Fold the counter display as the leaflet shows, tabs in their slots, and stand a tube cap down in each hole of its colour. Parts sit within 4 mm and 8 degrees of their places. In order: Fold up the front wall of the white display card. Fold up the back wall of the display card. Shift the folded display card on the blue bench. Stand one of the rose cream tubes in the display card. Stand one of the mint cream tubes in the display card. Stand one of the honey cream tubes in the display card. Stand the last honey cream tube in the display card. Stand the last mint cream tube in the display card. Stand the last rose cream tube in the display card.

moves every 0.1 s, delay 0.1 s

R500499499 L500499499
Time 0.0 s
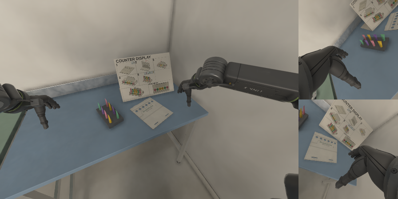C540 R542585354500600500478500598081t513490603i518589604m503590605r489590602l476588586e611543290 L410580322500600500522500402081t513510603i518411604m503410605r489410602l476412586e384514234

R500497499 L500497499
R500492499e499493501 L500492499e500493501
R500484499e499485501 L500484499e500484501
R500476499e500476501 L500476498e500476501
R500469498e499471501 L500469498e501471500
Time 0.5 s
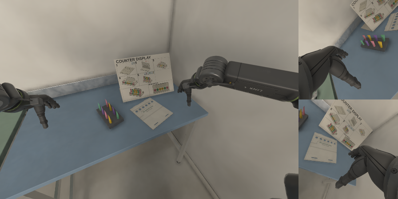C540 R542584354500600500478500598081t513490603i518589604m503590605r489590602l476588586e611543290 L410580322500600500522500402081t513510603i518411604m503410605r489410602l476412586e384514233

R500467498e499471500 L500467498e501471500
R500469498e499472501 L500469499e501472501
R500470499e499473501 L500470499e501472501
R500471500e499473501 L500472499e500473501
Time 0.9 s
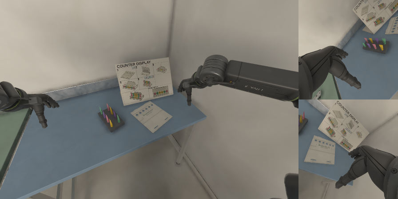C540 R542583354500600500479500598081t513490603i518589604m503590605r489590602l476588586e611543290 L410579322500600500522500402081t513510603i518411604m503410605r489410602l476412586e384514233

R500472499e499473501 L500473499e500473501
R500474499e500473501 L500474499e500473502
R500473498e500472500 L501473499e500472502
R501472499e500472501 L501472499e500472502
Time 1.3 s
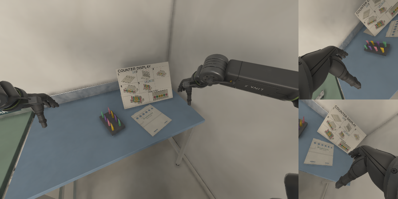C540 R542583354500600500478500598081t513490603i518589604m503590605r489590602l476588586e611543290 L410579322500600500522500402081t513510603i518411604m503410605r489410602l476412586e384514233

R501473499e500472501 L501473499e500472502
R501478499e500474501 L500478498e500473503
R500485499e499480501 L500485498
Re498490502
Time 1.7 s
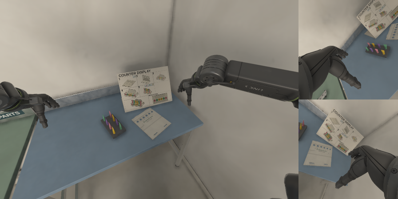C540 R542584354500600500478500598081t513490603i518589604m503590605r489590602l476588586e611543290 L410579322500600500522500402081t513510603i518411604m503410605r489410602l476412586e384514233

hold
hold
hold
L500499499
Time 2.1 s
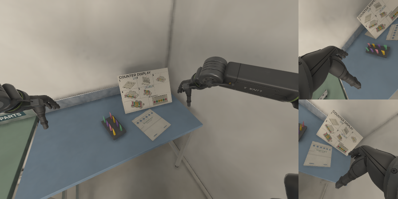C540 R542585354500600500479500598081t513490603i518589604m503590605r489590602l476588586e611543290 L410580322500600500522500402081t513510603i518411604m503410605r489410602l476412586e384514233

hold
B500499501
B501496507
B502490518
B504483530
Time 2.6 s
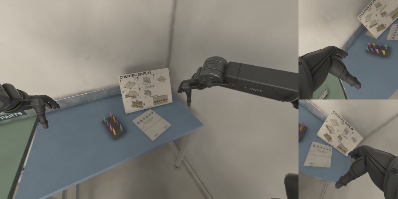C540 R542584354500600500478500598081t513490603i518589604m503590605r489590602l476588586e612543290 L410580322500600500522500402081t513510603i518411604m503410605r489410602l476412586e384514234

B505476542
B507471552
B509466561
B510461569
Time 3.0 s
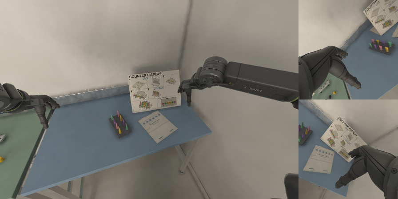C540 R542585354500600500479500598081t513490603i518589604m503590605r489590602l476588586e612543288 L410580322500600500522500402081t513510603i518411604m503410605r489410602l476412586e383514236

B511458575
B512456579
B513455581
B512455581
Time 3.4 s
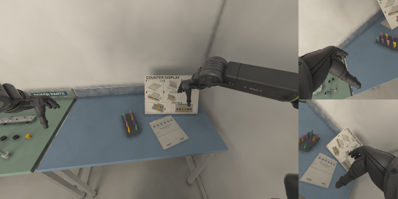C540 R542585354500600500479500598081t513490603i518589604m503590605r489590602l476588586e611543287 L410580322500600500522500402081t513510603i518411604m503410605r489410602l476412586e382514237

B512457578
B511459574
R499499498 B510462569
B508466562
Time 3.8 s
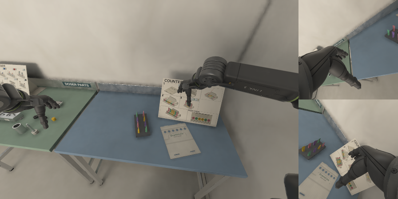C540 R542585354500600500478500598081t513490603i518589604m503590605r489590602l476588586e611543287 L410580322500600500522500402081t513510603i518411604m503410605r489410602l476412586e382514236

B507471552
B506476542
B504483531
B502490519
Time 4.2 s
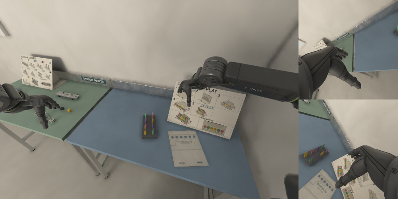C540 R542585354500600500478500598081t513490603i518589604m503590605r489590602l476588586e611543289 L410580322500600500522500402081t513510603i518411604m503410605r489410602l476412586e383514234

hold
hold
hold
hold
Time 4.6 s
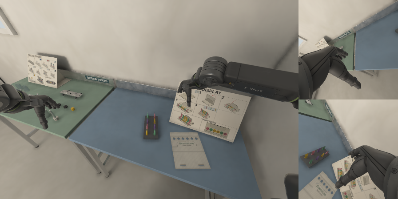C540 R542585354500600500478500598081t513490603i518589604m503590605r489590602l476588586e612543290 L410580322500600500522500402081t513510603i518411604m503410605r489410602l476412586e384514233

hold
hold
hold
hold
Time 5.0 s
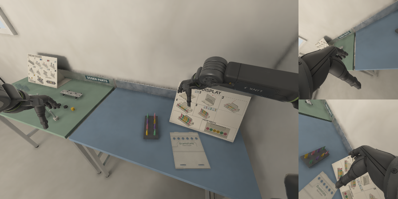C540 R542585354500600500478500598081t513490603i518589604m503590605r489590602l476588586e611543290 L410580322500600500522500402081t513510603i518411604m503410605r489410602l476412586e384514233

hold
Lt501500500i500499500
Lt520487502i501492497m500496500r500499500
Lt544462495i502484491m500486497r499492497l499498499
